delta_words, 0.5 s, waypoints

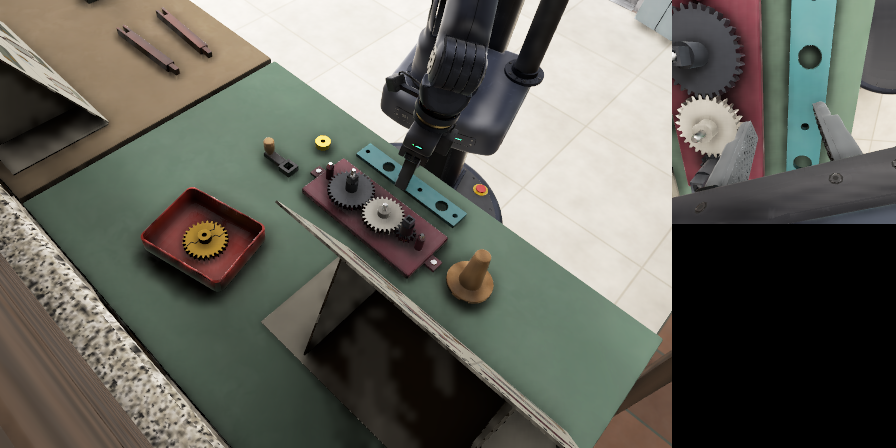R 169 703 622, -14 99 -2, 44 8 89, 55. Base. Camera 761, 5 81 58, 100 -6 0

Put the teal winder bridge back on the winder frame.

R right 10 down 12 away 16 cw 17 tipright 8 B500500500
